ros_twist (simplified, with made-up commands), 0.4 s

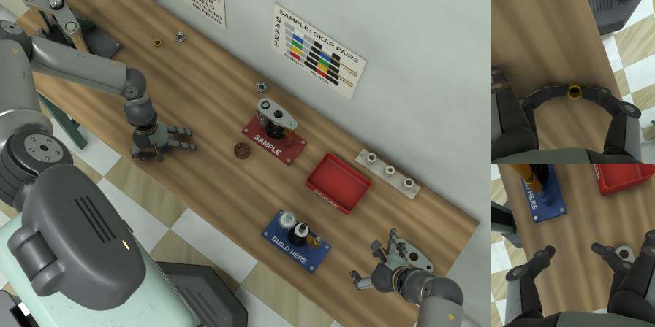R 524 -255 96, 0 47 -88, 100 0 0, 58, tips 0 -38 145, 23 102 129, 0 37 147, -23 102 129. L 319 349 0, -4 -13 -99, -94 34 0, 19, tips 0 21 129, 23 -101 130, 0 -15 130, -23 -103 128. Base. Camera 154 -229 1448, 22 26 -94, 76 -65 0

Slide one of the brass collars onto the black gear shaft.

right_twist: {linear: {x: 0.000, y: 0.000, z: 0.000}, angular: {x: 0.00, y: 0.00, z: 0.00}}
right_gripper: {position: 0.059}
right_thumb: {thumb_x: 0.000, thumb_y: 0.000, thumb_z: 0.000}
right_index: {index_x: 0.000, index_y: 0.000, index_z: 0.000}
right_middle: {middle_x: 0.000, middle_y: 0.000, middle_z: 0.000}
right_ring: {ring_x: 0.000, ring_y: 0.000, ring_z: 0.000}
left_twist: {linear: {x: -0.001, y: 0.001, z: 0.002}, angular: {x: 0.00, y: 0.00, z: 0.00}}
left_gripper: {position: 0.002}
left_thumb: {thumb_x: 0.000, thumb_y: -0.011, thumb_z: -0.009}
left_index: {index_x: 0.000, index_y: 0.023, index_z: 0.019}
left_middle: {middle_x: 0.000, middle_y: 0.026, middle_z: -0.019}
left_ring: {ring_x: 0.000, ring_y: 0.015, ring_z: 0.011}
cmd_vel: {linear: {x: 0.000, y: 0.000}, angular: {z: 0.000}}
